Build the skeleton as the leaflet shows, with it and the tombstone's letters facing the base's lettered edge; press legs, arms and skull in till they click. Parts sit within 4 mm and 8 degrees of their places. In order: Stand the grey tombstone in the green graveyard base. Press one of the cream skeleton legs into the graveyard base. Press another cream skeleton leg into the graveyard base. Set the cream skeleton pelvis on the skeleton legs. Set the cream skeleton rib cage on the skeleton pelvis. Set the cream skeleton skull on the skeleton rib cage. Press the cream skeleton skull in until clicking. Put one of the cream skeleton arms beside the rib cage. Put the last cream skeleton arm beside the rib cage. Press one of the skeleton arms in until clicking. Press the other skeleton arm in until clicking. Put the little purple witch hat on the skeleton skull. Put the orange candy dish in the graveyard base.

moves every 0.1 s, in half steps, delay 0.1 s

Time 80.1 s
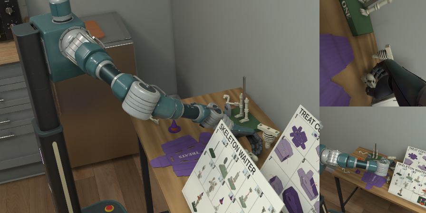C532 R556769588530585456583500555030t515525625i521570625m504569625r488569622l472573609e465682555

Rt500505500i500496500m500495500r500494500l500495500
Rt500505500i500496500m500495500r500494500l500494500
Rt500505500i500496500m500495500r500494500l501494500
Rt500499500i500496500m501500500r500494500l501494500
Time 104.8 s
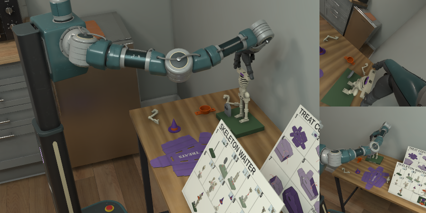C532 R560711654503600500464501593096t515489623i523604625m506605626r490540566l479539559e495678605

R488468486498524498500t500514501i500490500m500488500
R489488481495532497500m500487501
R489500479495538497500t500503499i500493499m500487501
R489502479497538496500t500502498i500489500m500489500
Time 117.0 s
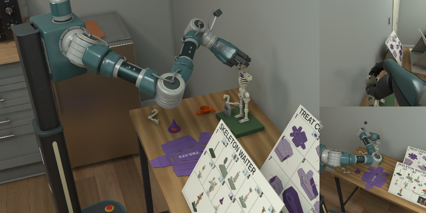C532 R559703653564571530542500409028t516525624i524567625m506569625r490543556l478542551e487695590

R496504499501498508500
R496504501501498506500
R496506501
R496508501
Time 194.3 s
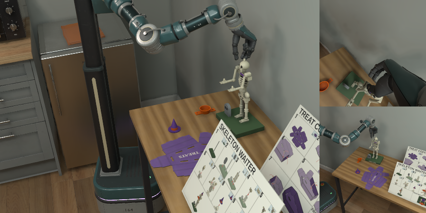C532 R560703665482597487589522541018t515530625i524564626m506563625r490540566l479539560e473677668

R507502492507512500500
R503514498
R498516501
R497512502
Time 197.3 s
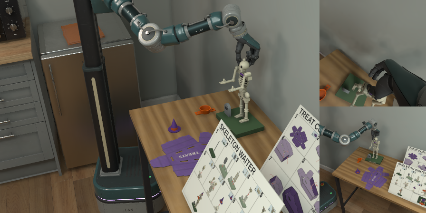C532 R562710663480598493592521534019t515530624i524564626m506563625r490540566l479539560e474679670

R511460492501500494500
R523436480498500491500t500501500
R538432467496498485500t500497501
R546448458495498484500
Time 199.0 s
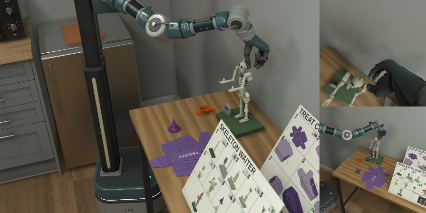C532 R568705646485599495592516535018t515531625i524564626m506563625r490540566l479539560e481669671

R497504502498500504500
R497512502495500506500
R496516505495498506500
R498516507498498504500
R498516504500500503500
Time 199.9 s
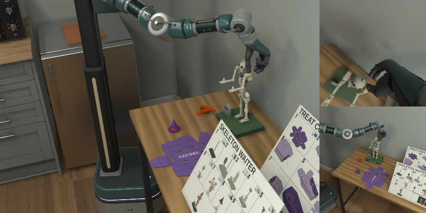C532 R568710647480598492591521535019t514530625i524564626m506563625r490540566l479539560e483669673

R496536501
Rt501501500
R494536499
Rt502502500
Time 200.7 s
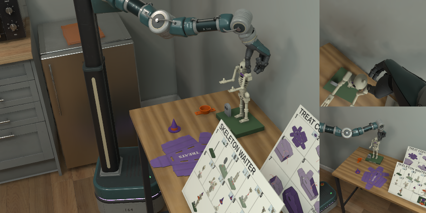C532 R568710647480598492591522535019t514529624i524564626m506563625r490540566l479539560e485668674

R493510500t503503500
R489486498502498499500t503500500i500503500m500503500
R472468486500490497500t503492500i500508500m500509500
R448458474500482497500t500485500i500513500m500513500
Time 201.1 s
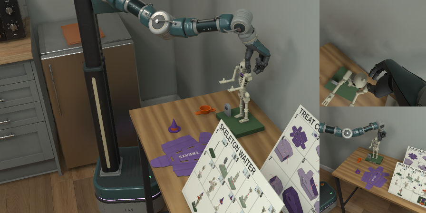C532 R568709645479597492590522537019t517531624i524565626m506565625r490540566l479539560e483668672

R421470462500474500500t498487500
R407490453500466500500
R402512456502464499500
R403530468503466500500
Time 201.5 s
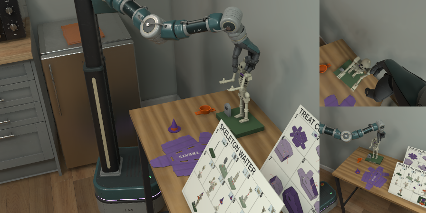C532 R551705636482598487581522555045t515517624i524577626m506576626r490540566l479539560e470670663

R408550487503470500500
R415564504504474499500
R420576517504476499500
R425580524504480499500e425526487
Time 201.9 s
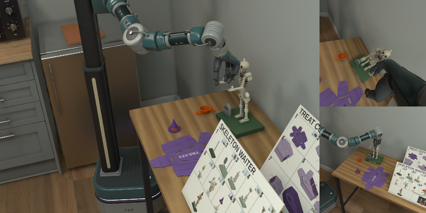C532 R533716633486598487567520571046t515516624i524577626m506577626r490540566l479539560e453677658

R426582525507480500500
R424580525506478498500
R420578527506478498500
R419572529508476497500
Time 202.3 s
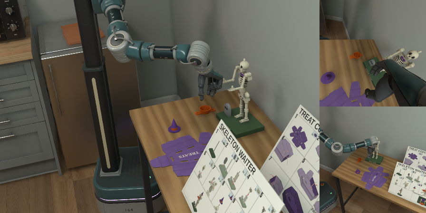C532 R517734638489599488555516582046t515516624i524577626m506577626r490540566l479539560e437681656

R414570529511474494500
R413566531511472494500
R412562529511470494500
R416558528512470493500
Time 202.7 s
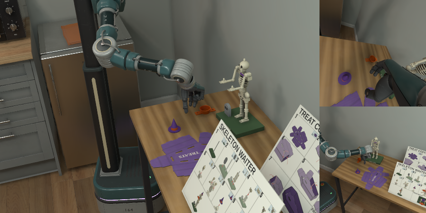C532 R500748644495600494539507592046t515516624i524577626m506577626r490540566l479539560e423686659

R432550523511478494500
R455542516505484496500
R474532509502490499500
R489526506
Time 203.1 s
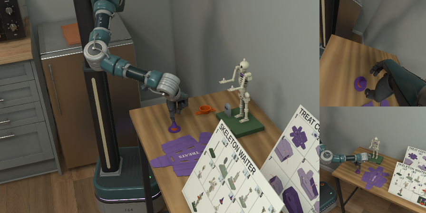C532 R487759648500600500524500597046t515516624i524577626m506577626r490540566l479539560e417690661

R495518504
R497512502
R498504501500500500500
R500500503
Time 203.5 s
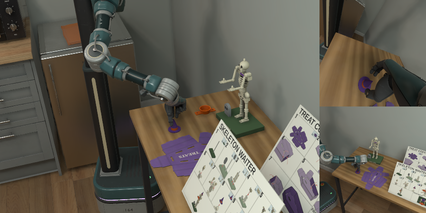C532 R486763648500600500524500597046t515516624i524577626m506577626r490540566l479539560e418691662

hold
hold
hold
R498510501
R500520500
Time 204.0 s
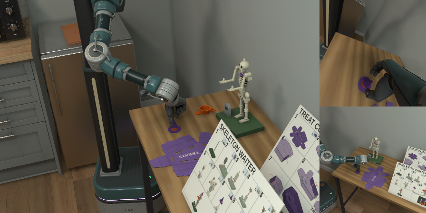C532 R487763648500600500523500597046t515516624i524577626m506577626r490540566l479539560e418691662

R500524500
R500524500502502499500
R498522501
R498518501500500500500
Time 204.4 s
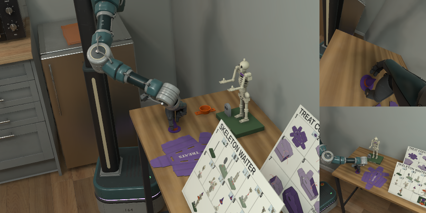C532 R487768648500600501524499597046t515516624i524577626m506577626r490540566l479539560e421694664

hold
R500502503
hold
Rt500506500i500494500m500495500
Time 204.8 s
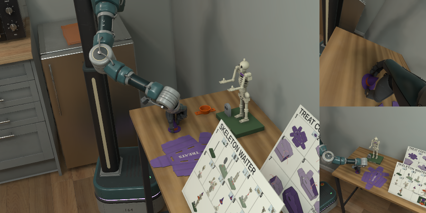C532 R487770648500600501524499597046t515516624i524577626m506577626r490540566l479539560e421694664

R497498502
Ri500494500m500495500
Rt500504500i500494500m500494500
Rt500503500i500494500m500495500
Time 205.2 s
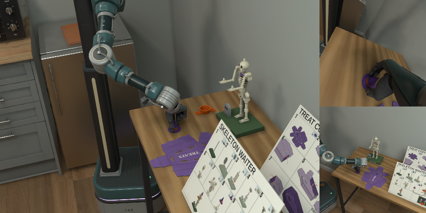C532 R487770648500600501524499597033t515522624i524570626m506570626r490540566l479539560e421694664

Rt500503500i500494500m500494500
Rt500504500i500493500m500494500
Rt500504500i500494500m500494500
Rt500501500i500493499m500494499
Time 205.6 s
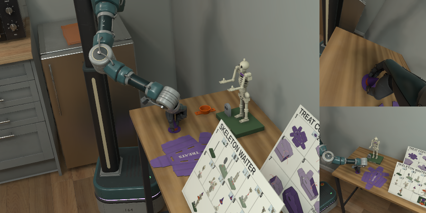C532 R487770648500600501524499597023t515525625i524563626m506564626r490540566l479539560e421694664

Rt500504499i499497499m500498499
Rt501510498i499496498m500497498r500501498l500500498
Rt501517496i498495498m500496498r500500497
Ri499494498m500495498l501500497
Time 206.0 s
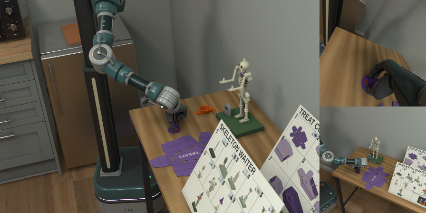C532 R487770648500600501524499597021t515526624i524561625m506563625r490540564l479539558e421694664

Rt501516496i499492498m499493498r500500497
Rm499493497r500500497l501501497
Rt502515496
Rr500500497l500500498
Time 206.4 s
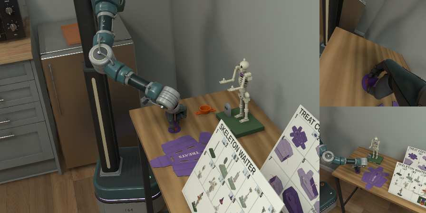C532 R487770648500600501524499597020t515526624i524561626m506562625r490540561l479540555e421694664

Rl500500498
hold
R500482503r500501498l500501498
R504456502
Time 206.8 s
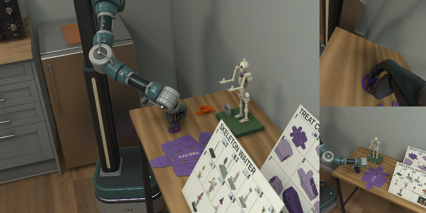C532 R487769648500600501524499597020t515526624i524561626m506562625r490540559l479540553e421694664

R520432503500504500500
R542418506502508499500r500501499l500501499
R562412509503510500500e530474480
R572412509504512499500e543474480
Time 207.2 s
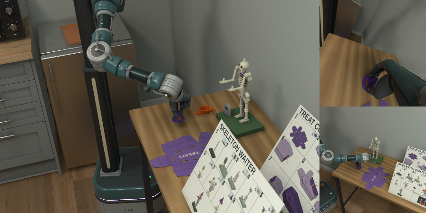C532 R495753649500600502528498596020t515526624i524561626m506562625r490541557l478541552e422689660

R573412507504512499500m500494498r499501499l500501499
R572414506503514500500
R572414506503516500500
R572414506502518499500
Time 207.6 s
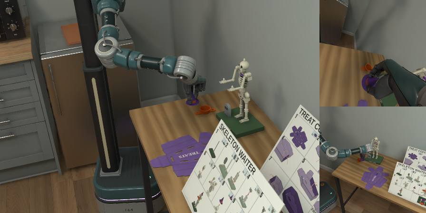C532 R512735650500600504538496592020t515527624i525561626m506563625r490542556l478542551e433684657

R572416506500518500500
R574416505500520500500
R575416506500524500500
R575418506500526500500
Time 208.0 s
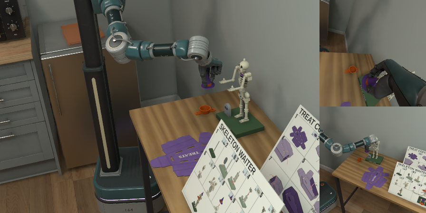C532 R528717650500600504552497586020t515527624i525561626m506563625r490542556l478542551e445680657

R577420509500526500500
R580422510498526501500
R581424511497528502500
R581426514496528501500
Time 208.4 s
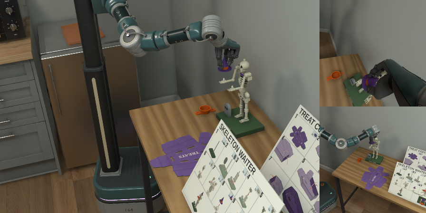C532 R546701652498600503567499574020t515527624i525561626m506563625r490542556l478542551e460674660

R575436516497526500500i498491497r500501500
R562452513497522500500
R542478509497516500500
R519502506497508500500
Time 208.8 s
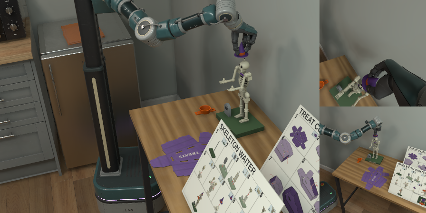C532 R560691654498600502578501562020t515527624i524561626m506562625r490543556l478542551e473669664

R505516504
R500516503
R498510504
hold
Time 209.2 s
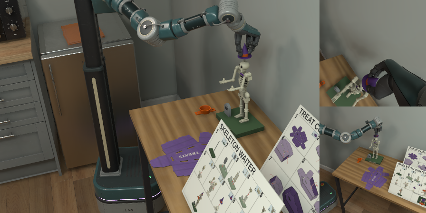C532 R561694654498600501579501561020t515527624i524561626m506562625r490543556l478542551e473670665

hold
R495496504500502500500
hold
R497498502
